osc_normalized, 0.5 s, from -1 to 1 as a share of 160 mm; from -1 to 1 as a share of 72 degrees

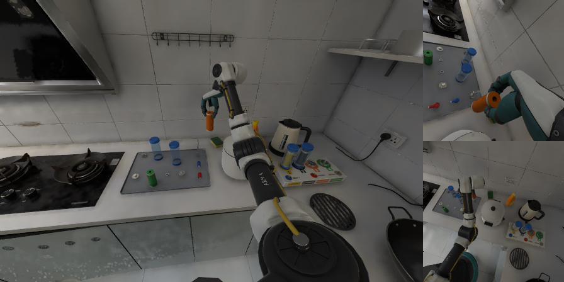R 541 -536 1152, 0 0 -100, 99 16 0, 27, tips 15 25 124, 24 67 125, 6 68 125, -10 43 56, -22 41 51. Base. Head -45 34. Camera 73 -66 1465, 56 -59 -58, -71 -71 3

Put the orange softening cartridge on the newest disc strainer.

[0.001, -0.003, -0.001, 0.000, 0.000, 0.000, 0.74, 0.000, 0.000, 0.000, 0.000, 0.000, 0.000, 0.000, 0.000, 0.000, 0.000, 0.000, 0.000, 0.000, 0.000, 0.000, 0.094, -0.450, -0.215, 0.000, 0.000]
